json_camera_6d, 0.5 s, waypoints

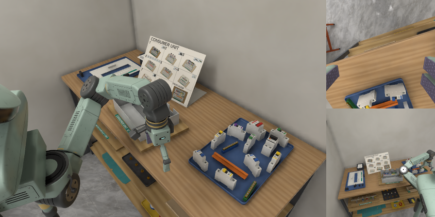R -12 154 779, 4 78 63, -35 -58 74, 120. Base. Camera 829, -4 -78 -63
{"arm": {"position": [-0.012, 0.154, 0.779], "rotation": [-0.936, 0.247, -0.249, -0.349, -0.579, 0.737], "gripper": 0.120}, "base": [0.000, 0.000, 0.000]}

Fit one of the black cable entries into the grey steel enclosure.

{"arm": {"position": [-0.009, 0.142, 0.806], "rotation": [-0.879, 0.326, -0.348, -0.475, -0.539, 0.695], "gripper": 0.120}, "base": [0.000, 0.000, 0.000]}
